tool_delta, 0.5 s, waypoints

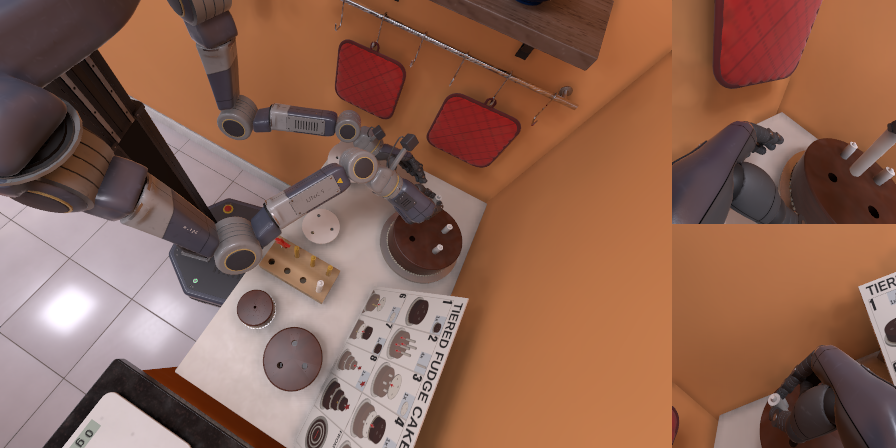R 308 633 343, 71 59 38, 48 -1 -88, 4, tips 15 32 124, 16 57 126, 6 45 63, -10 43 56, -22 42 51. L 278 740 444, 36 56 -74, -90 -1 -44, 96, tips 15 12 123, 21 -106 124, 4 -106 125, -13 -107 122, -28 -104 102. Base. Camera 851, 9 92 39, 99 -10 0

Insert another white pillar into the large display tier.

R490499528504501498496t502514496i502487495m500500500r500500500l501500500 Lt500500500 B500500500
